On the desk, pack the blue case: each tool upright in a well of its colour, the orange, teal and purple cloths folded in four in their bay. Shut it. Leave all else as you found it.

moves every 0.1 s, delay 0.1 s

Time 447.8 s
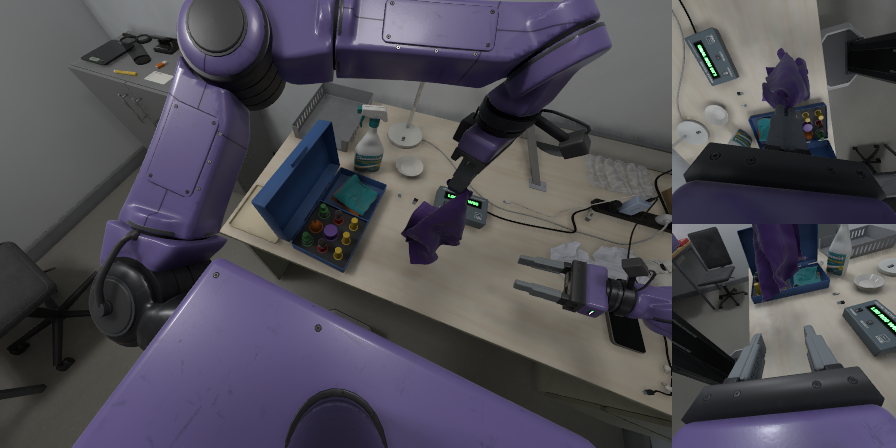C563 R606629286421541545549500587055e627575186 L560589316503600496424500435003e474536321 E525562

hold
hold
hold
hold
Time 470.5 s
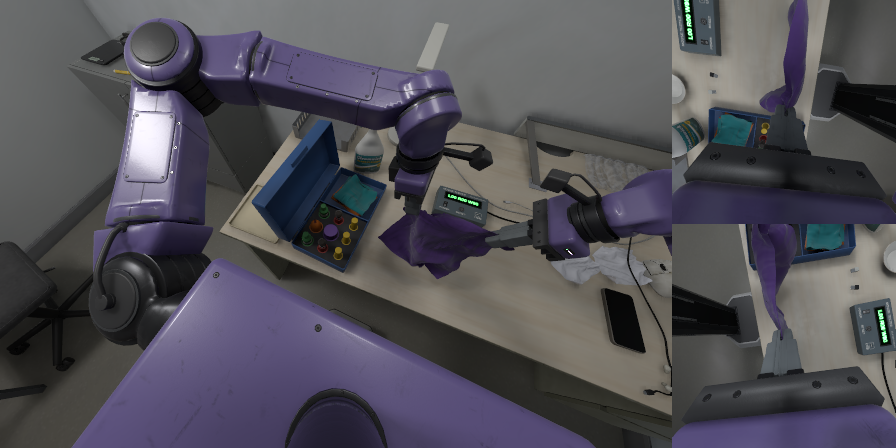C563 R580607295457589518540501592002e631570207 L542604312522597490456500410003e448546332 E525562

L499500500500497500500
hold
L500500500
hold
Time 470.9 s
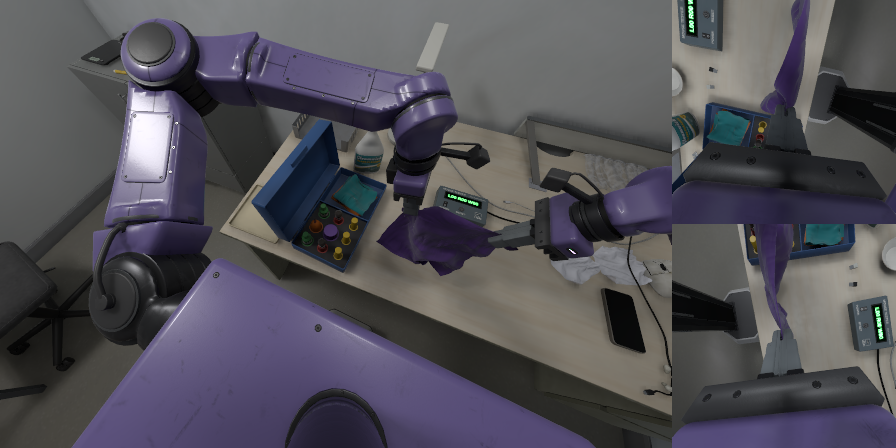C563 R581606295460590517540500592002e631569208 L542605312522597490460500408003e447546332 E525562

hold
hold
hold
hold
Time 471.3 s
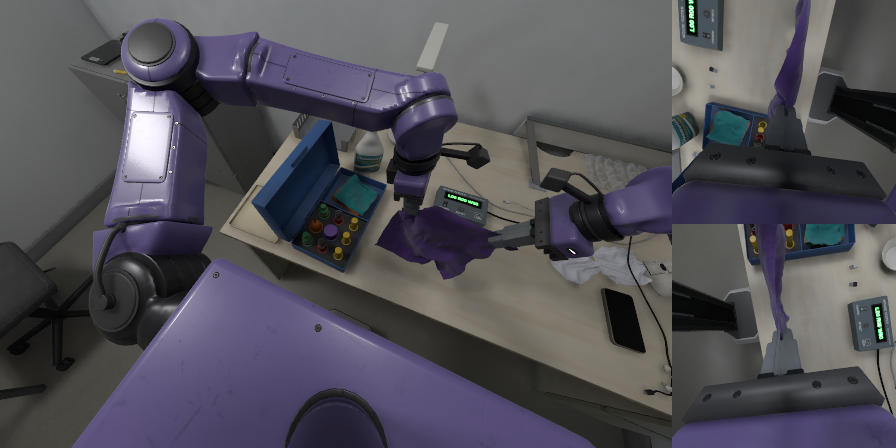C563 R581606295460590517539500592002e631569208 L542605312522597491461500408003e447546332 E525562

hold
hold
hold
hold
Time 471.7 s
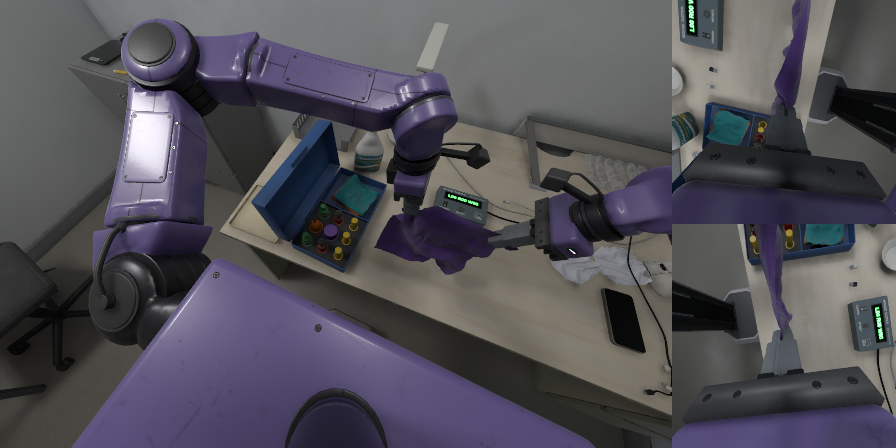C563 R581606295460590517539500592002e631569208 L542605312522597491461500408003e447546332 E525562

hold
hold
hold
hold
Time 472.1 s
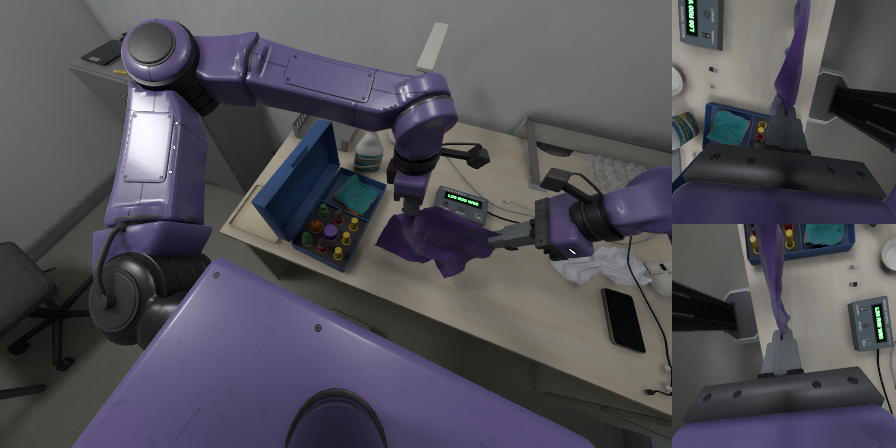C563 R581606295460590517539500592002e631569208 L542605312522597491461500408003e447546332 E525562

hold
hold
hold
hold
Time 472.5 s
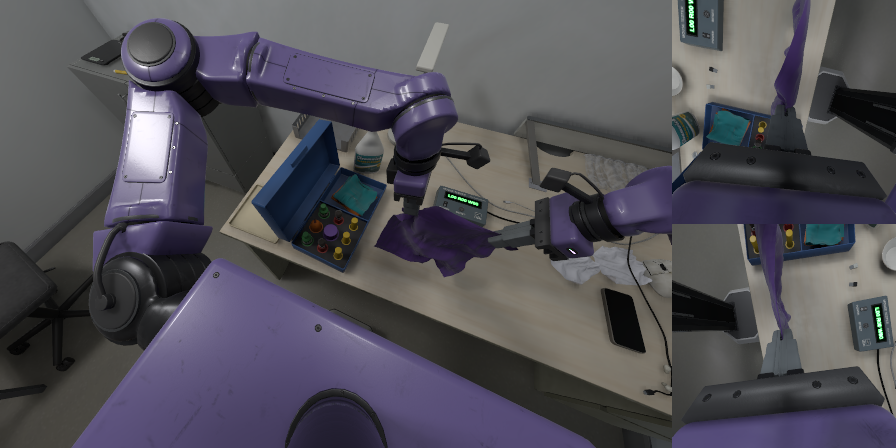C563 R581606295460590517539500592002e631569208 L542605312522597491461500408003e447546332 E525562

hold
hold
hold
hold
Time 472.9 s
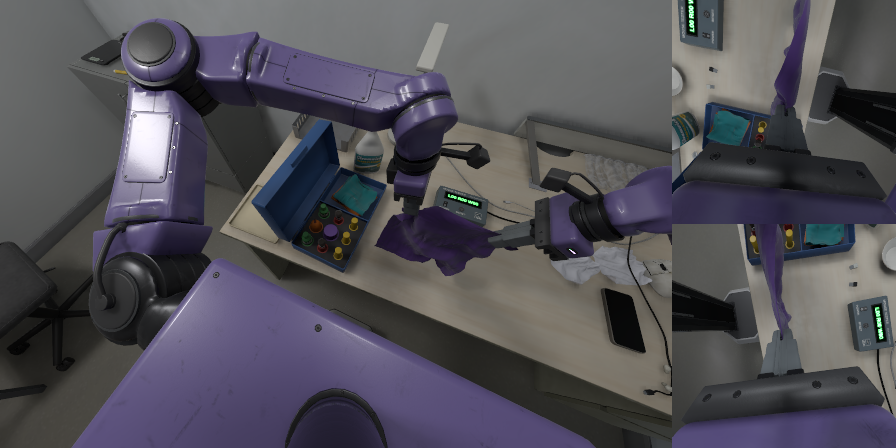C563 R581606295460590517540500592002e631569208 L542605312522597491461500408003e447546332 E525562

hold
hold
hold
R500501499 L500501499
R501504497500500498500 L499504497501500502500
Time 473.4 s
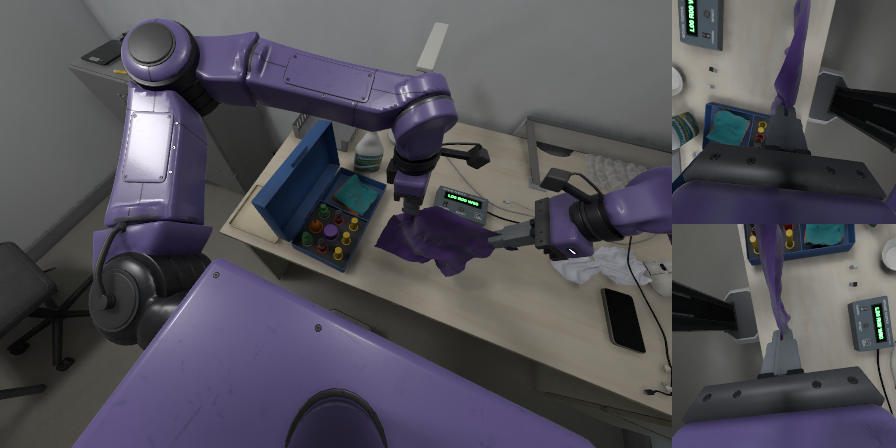C563 R581606295460590517539500592002e631569208 L542605312522597491461500408003e447546332 E525562

R502508495499500497500 L499508495501500504500
R504512492498500495500 L499512493502500506500
R505515490498500494500 L500514492503500507500
R505515490498500494500 L500514493503500507500
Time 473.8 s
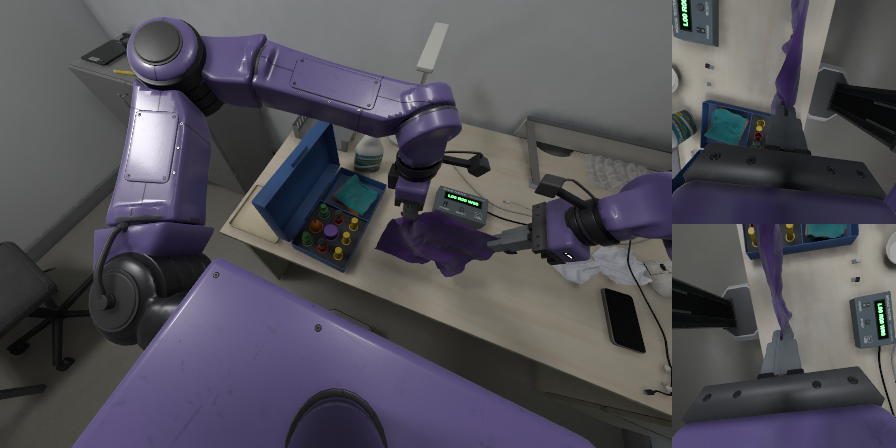C563 R581609293463592516539500592002e631569207 L541607310518598492461500408003e449546332 E525562

R504512491498500495500 L500512494503500506500
R503508493498500496500 L499508495502500504500
R502505496 L499505497
hold
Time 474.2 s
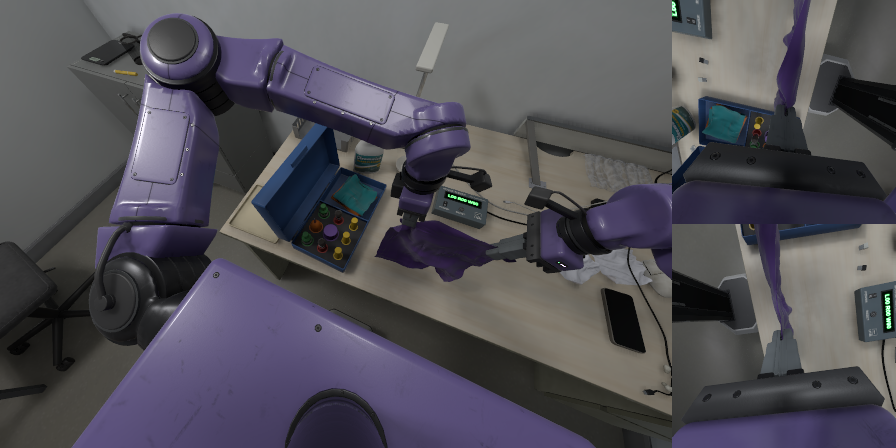C563 R582613291468594514539500592002e631570206 L542611308512599495460500408003e454545331 E525562

hold
hold
hold
hold
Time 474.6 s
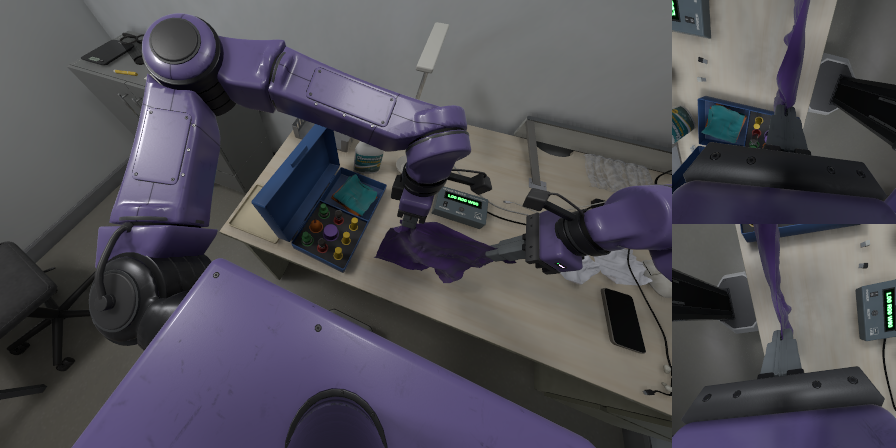C563 R583614290469594514539500592002e631570206 L542611308512599495460500408003e455545331 E525562

hold
hold
hold
hold
hold
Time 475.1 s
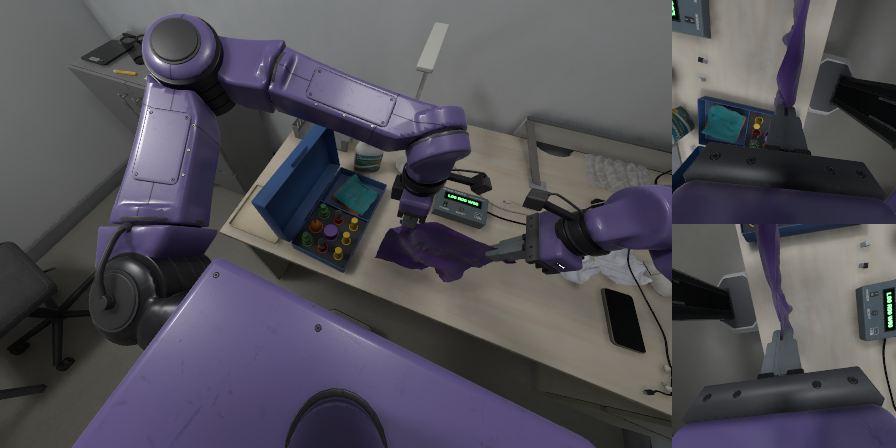C563 R583614290469594513539500592002e631570206 L542611308512599495460500408003e455545331 E525562

hold
hold
hold
hold
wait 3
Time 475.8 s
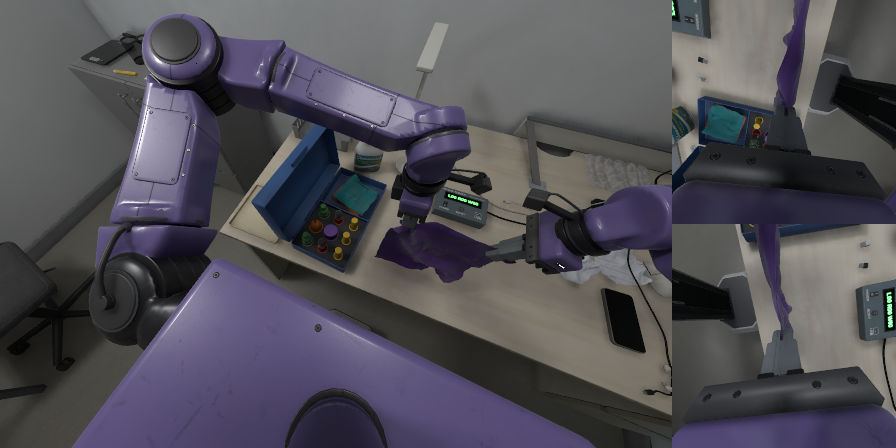C563 R583614290469594513539500592002e631570206 L542611308512599495460500408003e455545331 E525562

hold
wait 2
R501500500 L499501501
R501502501 L499503502
R502508502 L500508503
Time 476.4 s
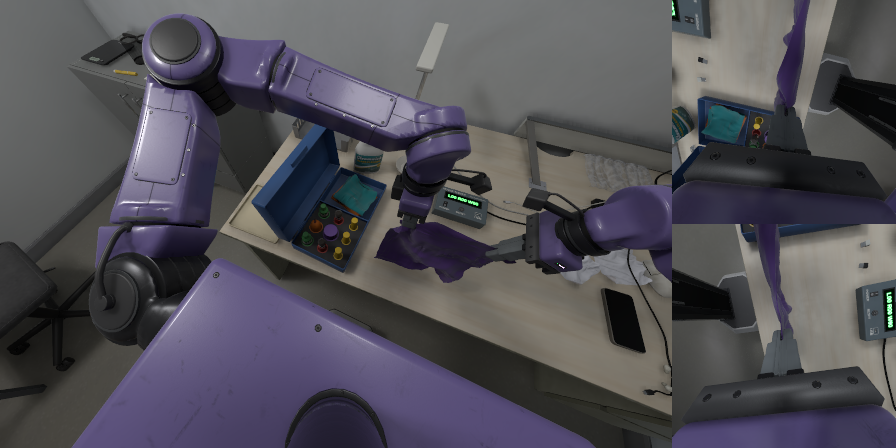C563 R583614290469594514539500592002e631570206 L542612308512599495460500408003e455545331 E525562

R503515505 L501515506
R506522509 L502522511
R508526514 L505526516
R510527520 L507527522
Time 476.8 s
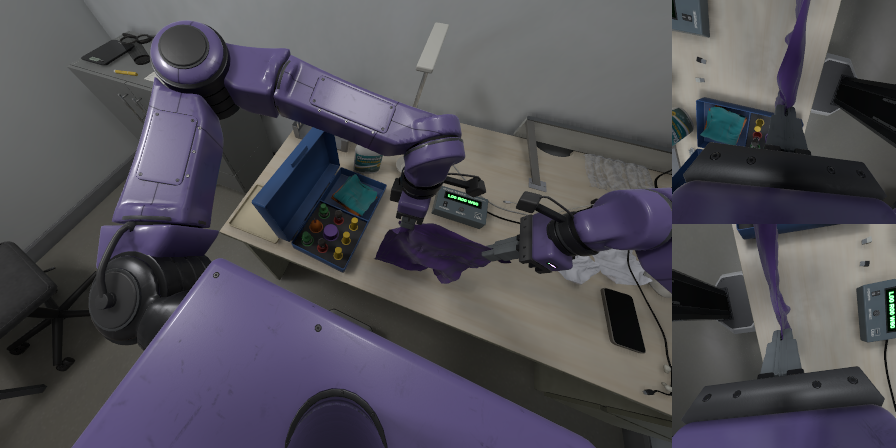C563 R584619292469594513539500592002e631571207 L542617310512599495460500408003e455547332 E525562

R512525525e501508521 L509525526
R514523529e501508523 L510523530
R514522531e498509526 L511522532
R515521532 L512521532
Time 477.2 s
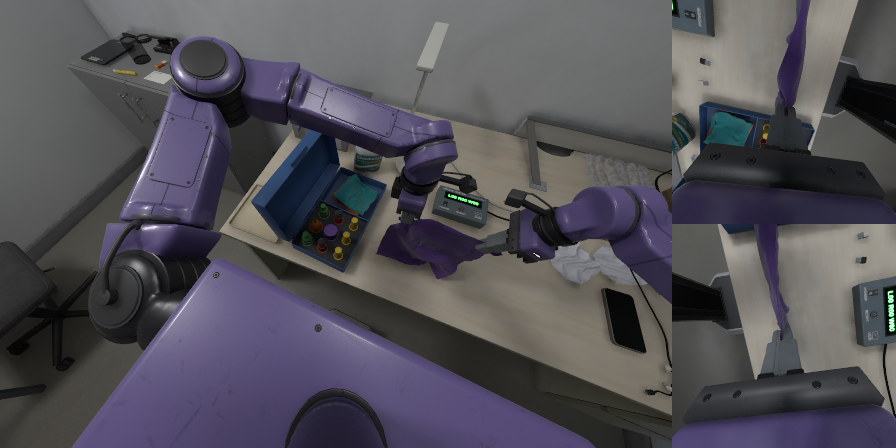C563 R587626300468594513539500592002e632572213 L546624318511599495460500408003e458551333 E525562

R515521531 L512521533
R515521531 L512522532
R515522531 L512522533
R515522531 L512522533
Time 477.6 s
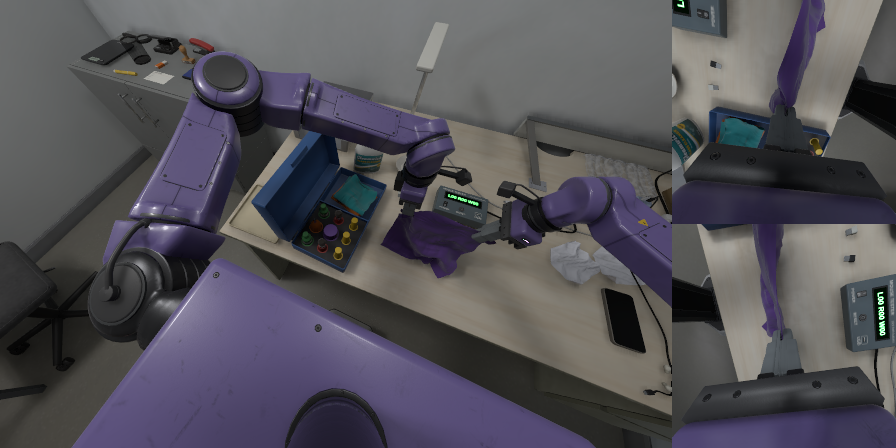C563 R591633310468594513539500592002e631575221 L550631328511599495460499408003e462556334 E525562

R515522531 L511522532
R514522531 L511522532
R514521530 L511522531
R513519526 L510519528
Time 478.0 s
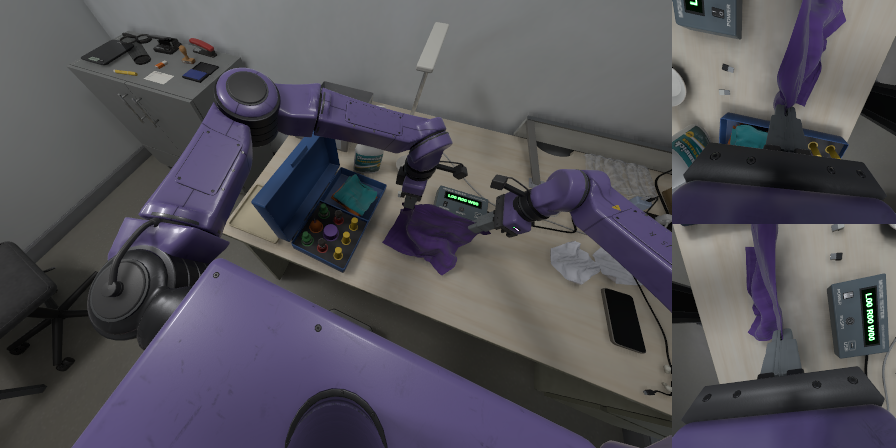C563 R596640320468594513539501592002e629577230 L554638338511599494460499408003e467561333 E525562

R511516522 L508516524
R508511515 L505511516
R505506509 L502506510
R503503504 L500503505
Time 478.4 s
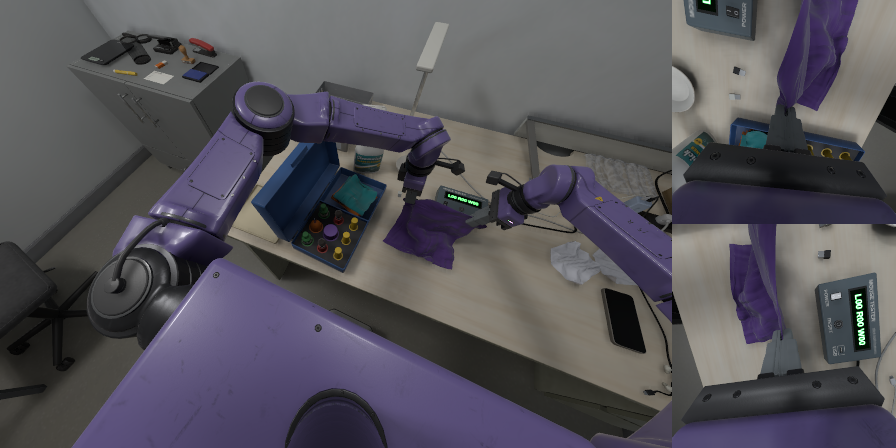C563 R598645327468594513539500592002e626579237 L557643344512599495460500408003e471566332 E525562

hold
hold
R502500500
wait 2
L498501501
R501501500501501499500 L498502502501500500500
R500505499504502498500 L496505503504501498500
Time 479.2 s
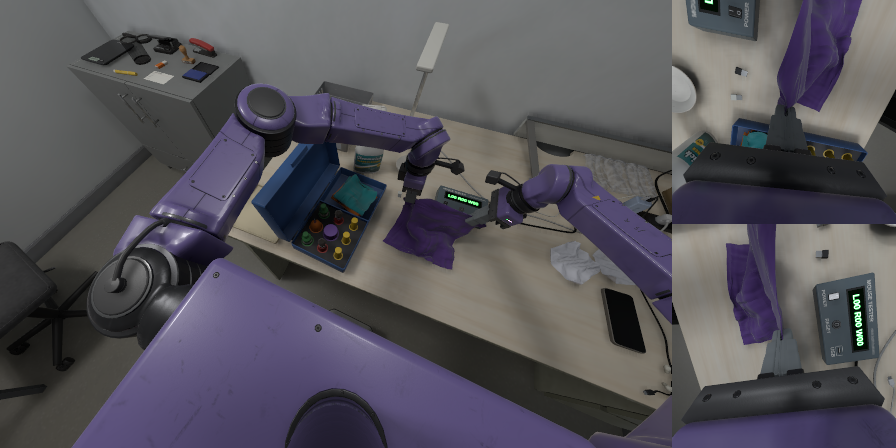C563 R599646328468594513539500592002e626580238 L558644345512599495460500408003e472566332 E525562

R498509499508502496500 L495509503508502497500
R495513497512503494500 L493514502512502494500
R493516494515503493500 L492518500515502492500
R492518490518503492500 L490520494518502491500
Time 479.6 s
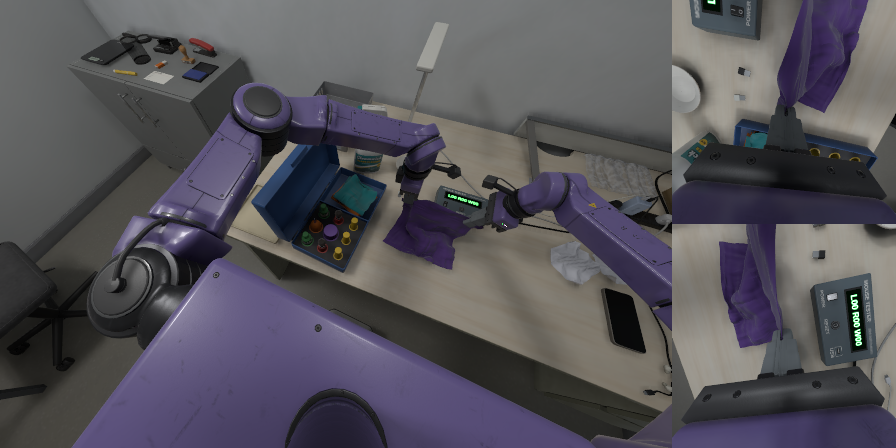C563 R598648328472594520541492591002e627581235 L557646346515599502459508409003e469566333 E525562

R491519486519502491500 L489520489519502491500
R491519482520501491500 L488520483519501491500
R491519480520501491500 L488520480519501491500
R491519478520501491500 L488521479519500491500
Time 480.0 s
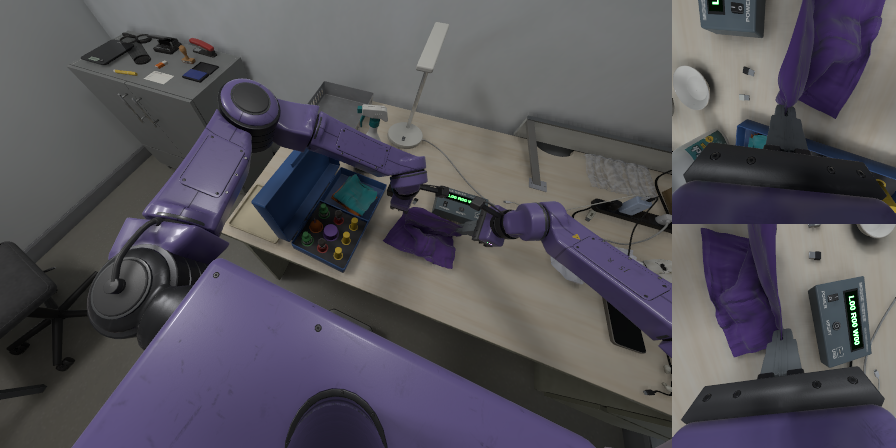C563 R595654324482590540541470586002e630583225 L554653343525595521459530414003e464566335 E525562

R490520478519500492500 L488521478519500491500
R490520479518500492500 L488522478518500491500
R491521479517500492500e497517472 L489522479517500491500
R491522480517500492500 L489523480516500492500
